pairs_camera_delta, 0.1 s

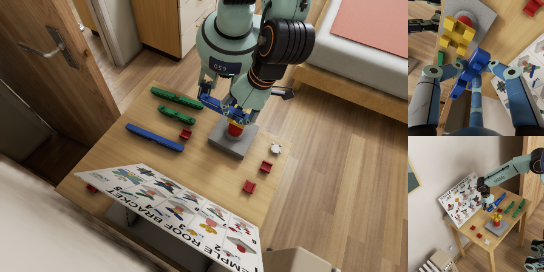R 89 -61 612, -21 41 89, -51 73 -46, 20, tips 0 -22 147, 14 8 147, -13 9 146. Camera 709, 5 -50 -87

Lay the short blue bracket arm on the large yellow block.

position x=+45 y=-13 z=+15 rotation rx=+0.0 ry=-0.2 rz=-0.4 grip=-15 thumb thumb_x=+0 thumb_y=+14 thumb_z=-6 index index_x=-5 index_y=-10 index_z=-4 middle middle_x=+4 middle_y=-9 middle_z=-4
